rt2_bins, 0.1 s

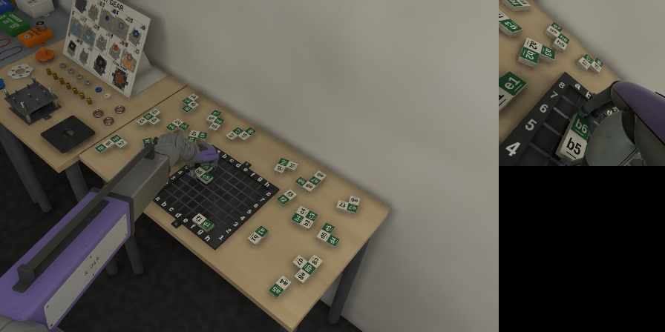R 783 124 832, 1 0 -100, 98 -19 2, 55, tips 15 11 122, 24 81 123, 6 81 123, -8 29 65, -17 31 56. Base. Camera 17 -455 1907, 59 32 -74, 50 -87 2

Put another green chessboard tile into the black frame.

0 128 128 126 128 128 128 146 128 128 128 128 128 128 128 128 128 128 128 128 128 128 128 128 128 128
